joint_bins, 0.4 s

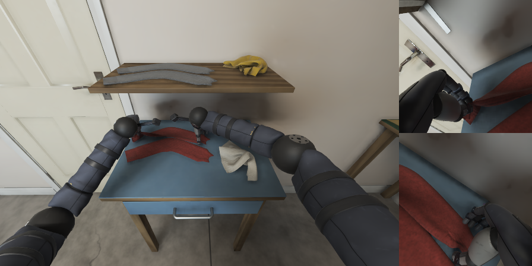R joints 82 4 -90 54 -134 68 -110, 725 -5 823, 6 -1 -100, 98 -17 6, 58, tips 15 10 124, 21 83 126, 4 83 126, -13 84 121, -28 86 110. L joints 45 28 -31 88 3 -73 46, 716 288 865, 35 13 -93, -87 -32 -37, 0, tips 13 -39 125, 19 -52 126, 4 -50 126, -12 -47 122, -28 -49 110. Torso joints 585. Base. Head 0 38. Camera 137 0 1309, 79 0 -62, 0 -100 0

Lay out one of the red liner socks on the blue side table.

125 127 128 123 129 124 126 154 128 128 128 128 128 128 128 128 128 128 128 128 128 128 128 128 128 128 127 128 128 128 0 128 128 128 128 128 128 128 128 128 128 128 128 128 128 128 128 128 128 128 128 128
